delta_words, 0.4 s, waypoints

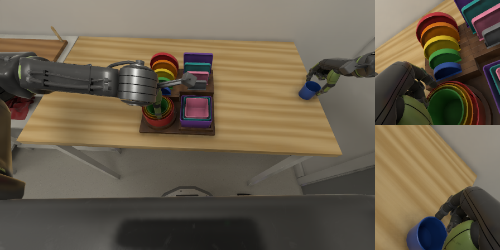R 465 453 421, -1 100 0, -18 -1 98, 34, tips 15 11 124, 15 77 125, 6 43 72, -10 40 64, -21 39 58. L -99 421 315, 0 100 1, 22 1 -98, 53, tips 15 0 125, 15 -93 125, 6 -44 74, -10 -41 66, -21 -39 59. Base. Head -1 61. Camera 507, 0 87 49, 100 0 0

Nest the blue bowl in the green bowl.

R left 36 up 32 near 6 ccw 3 close 16t501519498i501482497m500500496r500500496l501501497 L left 29 up 21 away 16 ccw 1 tipright 1 close 6t500497500i500503500m500500499r500500500l500500500 B500500500 E501500
